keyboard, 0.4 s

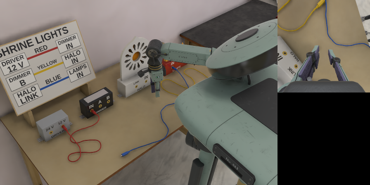R 91 951 1157, 8 100 1, 20 0 -98, 28. Base. Camera 1040, 0 64 77, 100 0 0

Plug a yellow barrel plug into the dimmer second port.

> d82 f4 w33 e33
